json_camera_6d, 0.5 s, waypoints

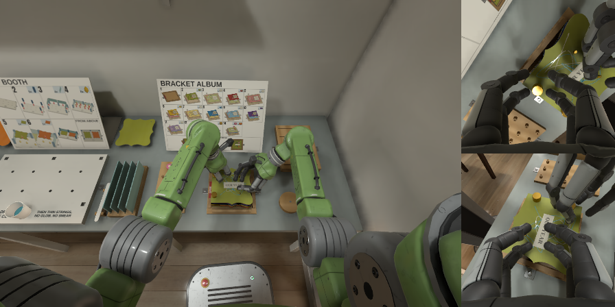R 40 108 761, -67 58 46, -34 -79 51, 20, tips 19 -18 147, 18 18 147, -18 17 146, -18 -18 146. L -47 68 794, 11 47 87, 63 65 -43, 29, tips 18 22 146, 18 -22 146, -18 -22 146, -18 22 147. Base. Head -5 57. Camera 774, 0 -55 -84
{"right": {"position": [0.040, 0.108, 0.761], "rotation": [-0.665, -0.183, -0.724, -0.337, -0.792, 0.510], "gripper": 0.020, "thumb": [0.019, -0.018, 0.147], "index": [0.018, 0.018, 0.147], "middle": [-0.018, 0.017, 0.146], "ring": [-0.018, -0.018, 0.146]}, "left": {"position": [-0.047, 0.068, 0.794], "rotation": [0.771, -0.596, 0.224, 0.627, 0.648, -0.433], "gripper": 0.029, "thumb": [0.018, 0.022, 0.146], "index": [0.018, -0.022, 0.146], "middle": [-0.018, -0.022, 0.146], "ring": [-0.018, 0.022, 0.147]}, "base": [0.000, 0.000, 0.000], "head": [-0.088, 0.994]}

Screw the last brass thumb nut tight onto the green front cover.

{"right": {"position": [0.040, 0.113, 0.764], "rotation": [-0.666, -0.183, -0.723, -0.338, -0.790, 0.512], "gripper": 0.020, "thumb": [0.019, -0.018, 0.147], "index": [0.018, 0.018, 0.146], "middle": [-0.018, 0.017, 0.147], "ring": [-0.018, -0.022, 0.149]}, "left": {"position": [-0.058, 0.065, 0.800], "rotation": [0.070, -0.905, 0.419, 0.997, 0.058, -0.042], "gripper": 0.016, "thumb": [0.018, 0.016, 0.146], "index": [0.018, -0.016, 0.146], "middle": [-0.018, -0.017, 0.146], "ring": [-0.018, 0.016, 0.147]}, "base": [0.000, 0.000, 0.000], "head": [-0.088, 0.994]}
